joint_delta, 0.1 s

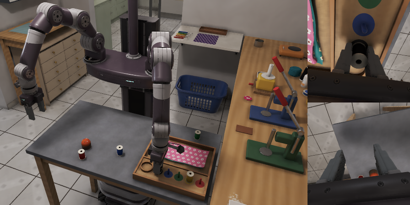R joints 12 31 25 88 1 36 -102, 470 -273 1024, -1 1 -100, -100 0 1, 60. L joints 22 50 29 74 1 27 -112, 469 349 900, 0 0 -100, 100 0 0, 30. Torso joints 832. Base. Camera 1215 573 1783, -78 -27 -57, -35 94 3

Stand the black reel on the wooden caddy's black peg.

L499501499499500501501520
